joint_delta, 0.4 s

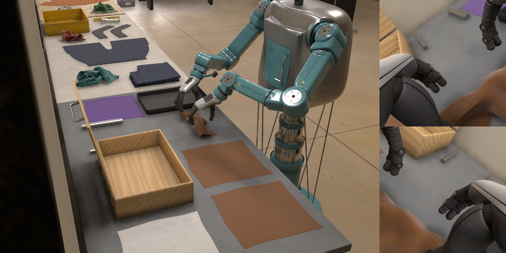R joints 34 18 -40 100 20 -73 39, 514 -70 916, -1 21 -98, 99 15 2, 66, tips 15 7 124, 21 87 126, 4 87 125. L joints 52 29 -69 103 24 -69 71, 505 61 918, 1 -21 -98, -100 5 -2, 70, tips 15 -4 124, 21 -89 126, 4 -89 126. Torso joints 371. Base. Camera 1080 1492 1736, -30 -82 -48, -94 34 0

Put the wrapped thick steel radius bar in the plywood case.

R492495495477491525497504t500498500i500502500m500502500 L485487493471481524500501t500500500i500499500m500500500
